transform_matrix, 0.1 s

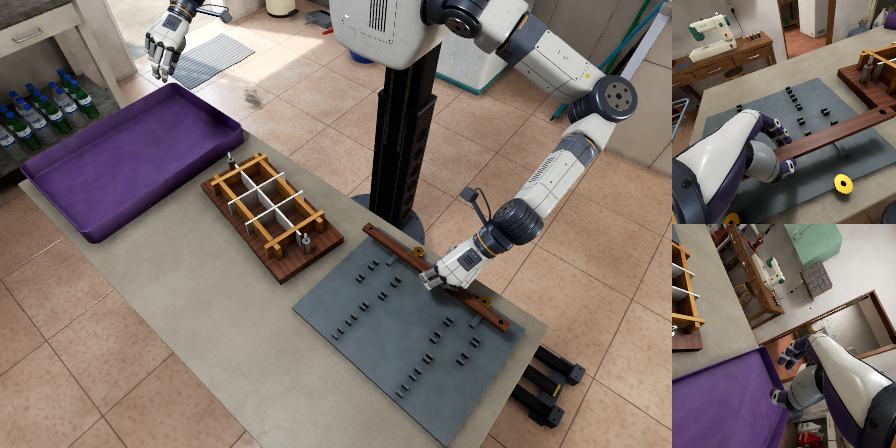R 485 -365 286, 45 -15 -88, 79 53 31, 37, tips 15 21 124, 24 72 125, 6 73 125, -10 40 66, -21 39 60. L 414 435 82, -1 -41 -91, -100 4 0, 20, tips 15 -30 124, 23 -65 125, 7 -65 125, -9 -40 59, -21 -40 53. Base. Camera 907 588 905, -44 -40 -80, -66 75 -1
right matrix: -0.419 0.790 0.447 0.485 0.836 0.528 -0.150 -0.365 -0.355 0.311 -0.882 0.286; gripper: 0.037; thumb: 0.015 0.021 0.124; index: 0.024 0.072 0.125; middle: 0.006 0.073 0.125; ring: -0.010 0.040 0.066; little: -0.021 0.039 0.060
left matrix: -0.035 -0.999 -0.012 0.414 -0.913 0.037 -0.405 0.435 0.406 -0.003 -0.914 0.082; gripper: 0.020; thumb: 0.015 -0.030 0.124; index: 0.023 -0.065 0.125; middle: 0.007 -0.065 0.125; ring: -0.009 -0.040 0.059; little: -0.021 -0.040 0.053
base: 0.000 0.000 0.000

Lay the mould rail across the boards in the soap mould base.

right matrix: -0.419 0.790 0.447 0.485 0.836 0.528 -0.150 -0.365 -0.355 0.310 -0.882 0.286; thumb: 0.014 0.021 0.124; index: 0.024 0.073 0.125; middle: 0.006 0.072 0.125; little: -0.021 0.039 0.059
left matrix: -0.052 -0.999 -0.017 0.424 -0.911 0.054 -0.409 0.387 0.410 -0.006 -0.912 0.113; gripper: 0.005; thumb: 0.016 -0.040 0.121; index: 0.023 -0.061 0.124; middle: 0.007 -0.061 0.124; ring: -0.009 -0.041 0.058; little: -0.021 -0.041 0.052
